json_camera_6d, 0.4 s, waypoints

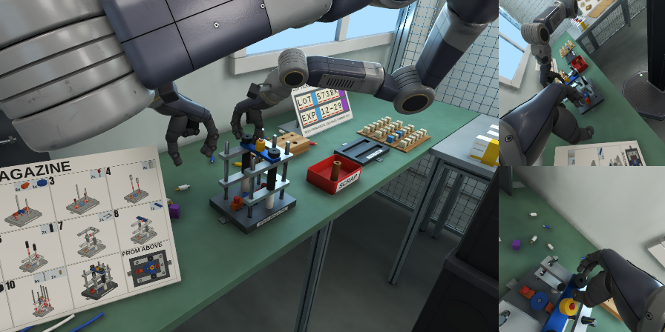R -6 -79 918, -4 86 51, -75 -37 55, 35, tips 15 22 124, 24 72 125, 6 71 125, -10 41 59, -21 39 54. L -111 -23 658, -5 85 52, -76 31 -58, 50, tips 16 -15 124, 23 -79 125, 6 -79 125, -10 -40 66, -22 -39 60. Base. Camera 608, 5 -85 -52
{"right": {"position": [-0.006, -0.079, 0.918], "rotation": [-0.663, 0.357, -0.658, -0.747, -0.367, 0.554], "gripper": 0.035, "thumb": [0.015, 0.022, 0.124], "index": [0.024, 0.072, 0.125], "middle": [0.006, 0.071, 0.125], "ring": [-0.010, 0.041, 0.059], "little": [-0.021, 0.039, 0.054]}, "left": {"position": [-0.111, -0.023, 0.658], "rotation": [0.651, 0.420, -0.632, -0.757, 0.309, -0.575], "gripper": 0.050, "thumb": [0.016, -0.015, 0.124], "index": [0.023, -0.079, 0.125], "middle": [0.006, -0.079, 0.125], "ring": [-0.010, -0.040, 0.066], "little": [-0.022, -0.039, 0.060]}, "base": [0.000, 0.000, 0.000]}

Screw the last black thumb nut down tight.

{"right": {"position": [-0.005, -0.078, 0.919], "rotation": [0.096, 0.515, -0.852, -0.995, 0.014, -0.103], "gripper": 0.037, "thumb": [0.015, 0.020, 0.124], "index": [0.024, 0.072, 0.125], "middle": [0.007, 0.072, 0.126], "ring": [-0.010, 0.040, 0.065], "little": [-0.021, 0.039, 0.058]}, "left": {"position": [-0.111, -0.022, 0.658], "rotation": [0.651, 0.419, -0.632, -0.757, 0.309, -0.575], "gripper": 0.050, "thumb": [0.016, -0.015, 0.124], "index": [0.023, -0.079, 0.125], "middle": [0.006, -0.079, 0.125], "ring": [-0.010, -0.040, 0.065], "little": [-0.021, -0.039, 0.060]}, "base": [0.000, 0.000, 0.000]}
